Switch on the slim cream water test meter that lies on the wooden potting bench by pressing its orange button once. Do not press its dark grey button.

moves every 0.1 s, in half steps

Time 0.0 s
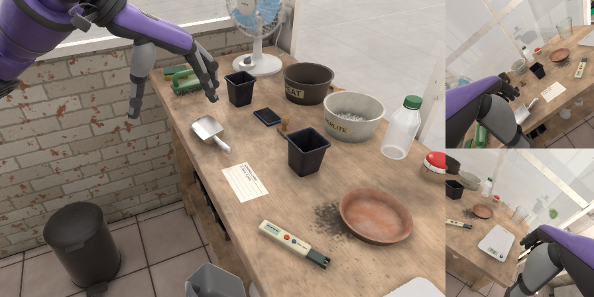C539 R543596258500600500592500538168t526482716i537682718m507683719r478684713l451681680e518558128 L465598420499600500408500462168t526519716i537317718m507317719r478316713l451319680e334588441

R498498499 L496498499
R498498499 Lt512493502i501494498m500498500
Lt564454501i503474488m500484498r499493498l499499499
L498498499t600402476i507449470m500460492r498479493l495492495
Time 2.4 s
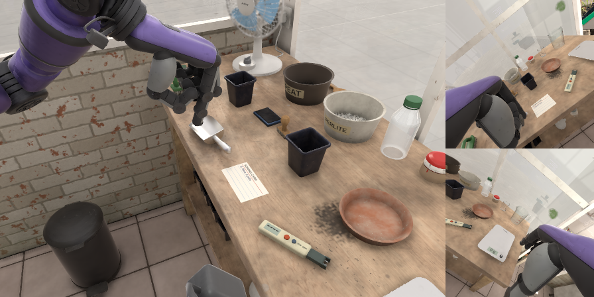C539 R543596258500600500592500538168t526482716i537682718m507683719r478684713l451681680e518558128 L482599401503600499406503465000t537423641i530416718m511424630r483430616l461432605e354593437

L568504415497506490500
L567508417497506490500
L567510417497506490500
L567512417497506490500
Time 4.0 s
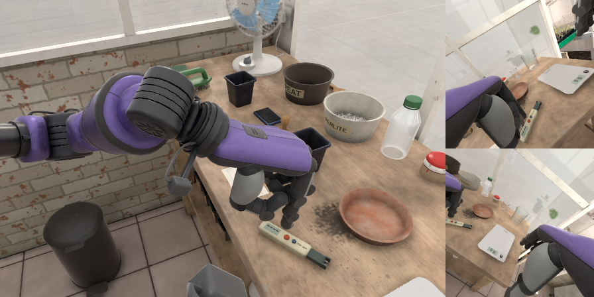C539 R543597258500600500592500538168t526482716i537682718m507683719r478684713l451681680e518558128 L526626350519598494404517478000t537423641i530416718m511424630r483430616l461432605e391616410

L497504501
hold
hold
hold
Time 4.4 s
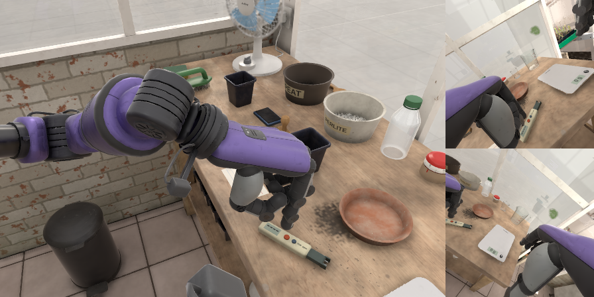C539 R543596258500600500592500538168t526482716i537682718m507683719r478684713l451681680e518558128 L526626350519598493404517477000t537423641i530416718m511424630r483430616l461432605e390617410

hold
hold
L496496499
hold
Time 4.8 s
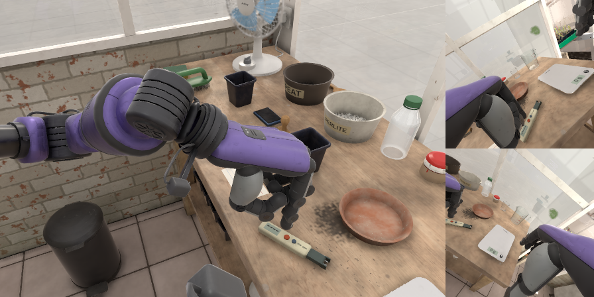C539 R543596258500600500592500538168t526482716i537682718m507683719r478684713l451681680e518558128 L525626350519598493404517477000t537423641i530416718m511424630r483430616l461432605e390617411

hold
hold
L496510499
L494520498
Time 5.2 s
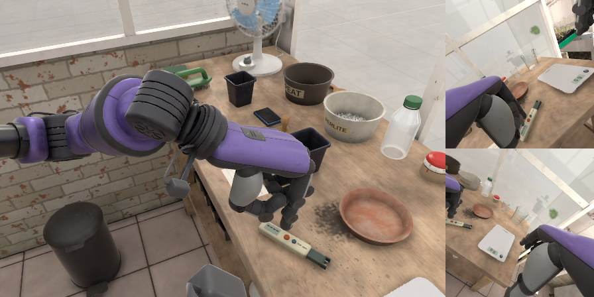C539 R543596258500600500592500538168t526482716i537682718m507683719r478684713l451681680e518558128 L525628350519598493404517477000t537423641i530416718m511424630r483430616l461432605e389617411

L494526498
L496524499
L496522499
L498518499e496506499
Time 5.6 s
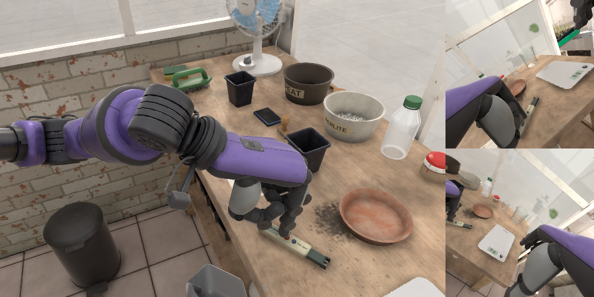C539 R543596258500600500592500538168t526482716i537682718m507683719r478684713l451681680e518558128 L525633350519598493404517477000t537423641i530416718m511424630r483430616l461432605e387620410

L498516499
L498510499
L496490499
L496472499
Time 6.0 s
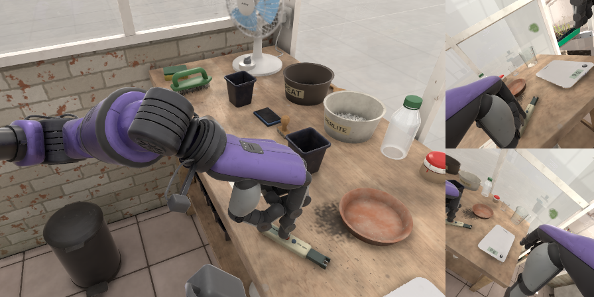C539 R543597258500600500592500538168t526482716i537682718m507683719r478684713l451681680e518558128 L525633350520598493404518477000t537423641i530416718m511424630r483430616l461432605e386620411

L497442501
L496420500
L490406503
L484408507
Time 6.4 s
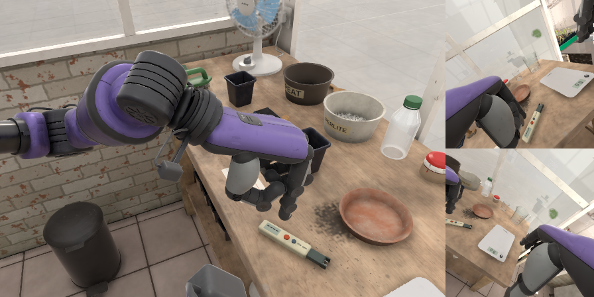C539 R543596258500600500592500538168t526482716i537682718m507683719r478684713l451681680e518558128 L524617351520598493404518477000t537423641i530416718m511424630r483430616l461432605e391614412

L472416517
L457426526e497462523
L449446531
L449462531
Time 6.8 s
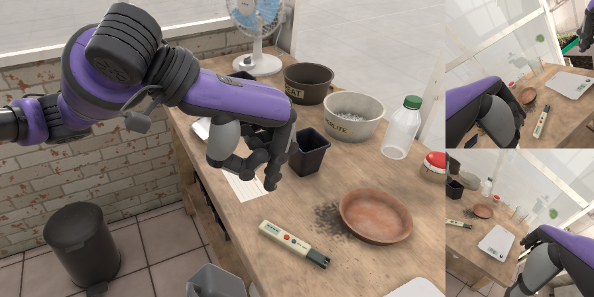C539 R543596258500600500592500538168t526482716i537682718m507683719r478684713l451681680e518557127 L517604355521598494404519477000t537423641i530416718m511424630r483430616l461432605e390606417

L457482526
L470490521
L483496510
hold
